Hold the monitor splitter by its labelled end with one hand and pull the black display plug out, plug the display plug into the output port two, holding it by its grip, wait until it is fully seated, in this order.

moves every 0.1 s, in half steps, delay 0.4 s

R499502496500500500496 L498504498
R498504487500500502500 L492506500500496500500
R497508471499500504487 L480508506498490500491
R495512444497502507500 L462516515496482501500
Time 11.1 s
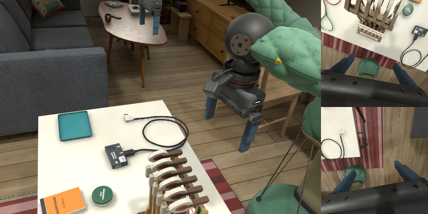C535 R496603528500600500453500588110e588554606 L543602370500600500453500588110e644567299

R494518415493502513489 L444522528495472503494
R495524397493502515500 L434526534495466503500
R496524393493502517489 L432526536493464503493e452474556
R498522396491500517500 L432526534493464503500e454472560
R500520394491500517488 L432526538493464503494e451480562
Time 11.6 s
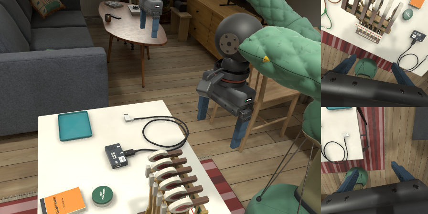C535 R495604522497600499454500589094e587553604 L539603372500600498447502585101e640566302

R498522396491502517500 L434528536493464503500e453484562
R497524391491502517489 L432530534493464503494e453486564
R496528393491502517500 L433532532493464503500e455492565
R496530395491500517489 L434536534493464505493e456492567
R497534400491500517500 L439542533493464505500e459496565
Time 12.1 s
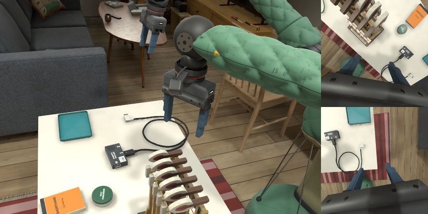C535 R495610492481598492455499589060e581545593 L520610383500600491420505560082e625565317

R497538400491502517500 L441544531493464503500e459504565
R497544402491502517500 L443550530493464503500e461510564
R496550405491500517500e481488453 L446556526493466503500e465510563
R498556408491500517500e468514465 L450562525493466505500e466514559
R499564412491502517497e456542477 L455566524493464505500e469518555
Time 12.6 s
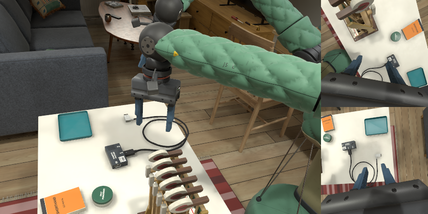C535 R494618465466593485456499590038e573537576 L502619393502599485404506529069e610567336

R495572420491502517500e454546477 L459570521493464503500e472522552
R496576428491500517500e453554479 L464572519493464503500e474524550
R497580430491500517500e453558479 L466572518493464503500e476526550
R497582432491502517500e457550467 L466574516493464503500e476532552
R497570440493502515500e468534465 L469564514495470503500e481528545
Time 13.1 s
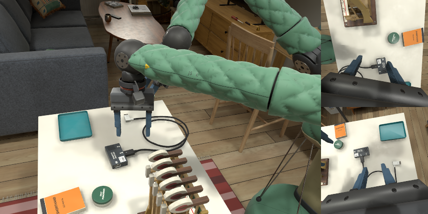C535 R493633441453586479458499591036e561538559 L490634400505598480400504495069e598575353

R499556455493500513500 L478550510495478503500
R497534471 L487530506498486502500
R499520484497500504500 L491518502498492502500
R500510492 L494508501
hold
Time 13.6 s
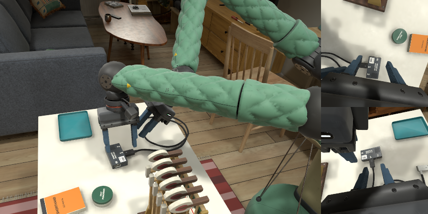C535 R493652424441577474459499591035e547551544 L481652405510597477407501464069e590587368

hold
hold
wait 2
R497506495 L497506495
L497508495
L497506495
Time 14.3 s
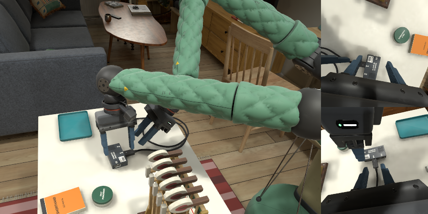C535 R493656421439575473459500591035e544554541 L480655406510597476409500460069e588591372

hold
hold
R499506496 L498512500
R497512495 L496522501502498500497
R493518495 L495532503
R491524496500500502497 L495538505
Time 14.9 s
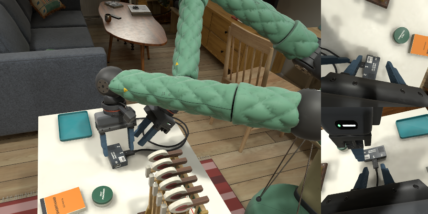C535 R492656421439575473459500591035e544555541 L479655406510597476409500460069e588591372

R489530494 L495542503500500498500
R489532494 L498540502500500498496e500500502
R487532491 L498536500500500500500
R485530491 L498530500500500500495
R485528491 L498522498
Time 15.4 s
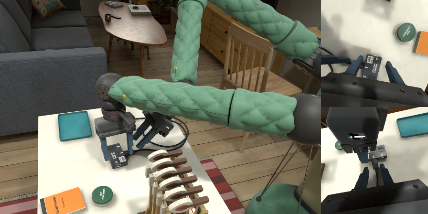C535 R491660421439574472459500591032e543556539 L479662407511597477409500459066e587595373

R487522493 L498512498500500500460
R493516495 L498506500500500500460
R494510497 L498504500500500500490
R496506497 L498504500500500500490
L498504500500500500490
